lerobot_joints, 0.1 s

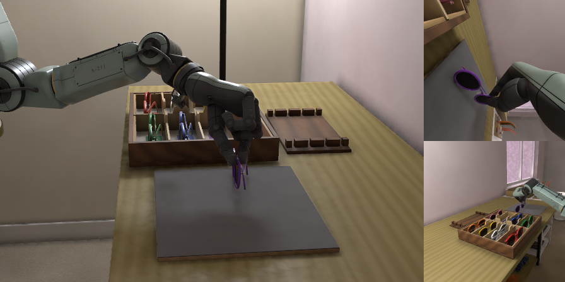R joints 23 13 97 -31 -53 -18, 629 -359 85, -1 -72 -69, 96 -20 20, 0, tips 19 44 149, 22 61 150, 8 52 89, -13 48 79. Torso joints 601. Base. Camera 426 -1301 467, 15 93 -35, 99 -16 0
{"j1.pos": 23.1, "j2.pos": 13.3, "j3.pos": 97.2, "j4.pos": -31.0, "j5.pos": -53.3, "j6.pos": -18.1, "grip.pos": 0, "thumb_x.pos": 18.9, "thumb_y.pos": 44.0, "thumb_z.pos": 149.2, "index_x.pos": 22.5, "index_y.pos": 61.3, "index_z.pos": 150.1, "middle_x.pos": 7.7, "middle_y.pos": 52.3, "middle_z.pos": 88.8, "ring_x.pos": -13.4, "ring_y.pos": 48.4, "ring_z.pos": 78.8, "t1.pos": 601.1, "forward.pos": 0.0, "left.pos": 0.0, "turn_left.pos": 0.0}

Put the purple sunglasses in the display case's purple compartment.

{"j1.pos": 23.1, "j2.pos": 14.8, "j3.pos": 101.1, "j4.pos": -29.2, "j5.pos": -58.0, "j6.pos": -21.3, "grip.pos": 0, "thumb_x.pos": 20.9, "thumb_y.pos": 56.9, "thumb_z.pos": 144.6, "index_x.pos": 23.4, "index_y.pos": 52.8, "index_z.pos": 146.5, "middle_x.pos": 8.4, "middle_y.pos": 52.3, "middle_z.pos": 85.6, "ring_x.pos": -13.4, "ring_y.pos": 48.0, "ring_z.pos": 75.6, "t1.pos": 601.1, "forward.pos": 0.0, "left.pos": 0.0, "turn_left.pos": 0.0}
